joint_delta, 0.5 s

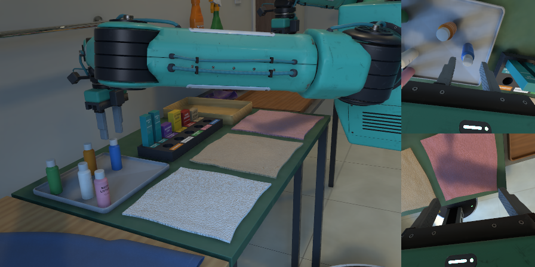R joints 114 60 -92 126 -69 98 -113, 431 -256 989, 0 0 -100, 0 -100 0, 110. L joints 101 45 -103 84 98 -85 43, 671 315 863, 0 0 -100, 11 -99 0, 46. Torso joints 493. Base. Camera -68 942 1173, 55 -77 -33, -82 -57 -6

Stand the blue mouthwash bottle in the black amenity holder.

L467499497500480529502500 B500500500
